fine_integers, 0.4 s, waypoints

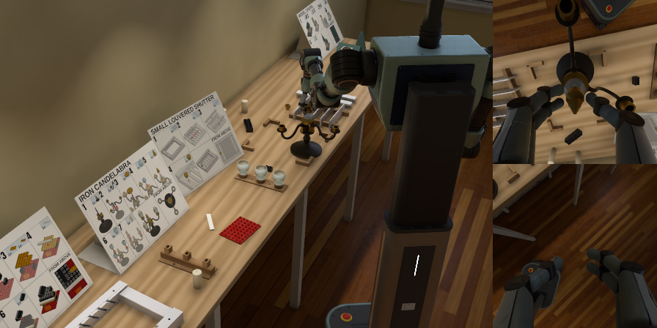R 464 -217 279, 35 2 -94, 32 -94 10, 35, tips 0 -26 146, 12 26 147, -12 25 146. L 635 247 208, 0 -1 -100, -71 70 -1, 32, tips 0 25 145, 12 -24 147, -12 -24 147. Base. Camera -1677 670 1424, 84 -6 -54, -7 -100 0
46445,-21652,27938,30068,5235,5540,3452,0,-2638,14553,1152,2566,14651,-1152,2481,14607,63472,24695,20840,-12074,29000,-96,3208,0,2504,14546,1152,-2440,14677,-1152,-2387,14716,0,0,0

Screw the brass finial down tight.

46435,-21653,27944,30071,5235,5540,3462,0,-2635,14559,1152,2575,14646,-1151,2491,14602,63483,24726,20846,-23811,20470,-37,3218,0,2560,14544,1152,-2468,14675,-1152,-2399,14710,-1,0,-1
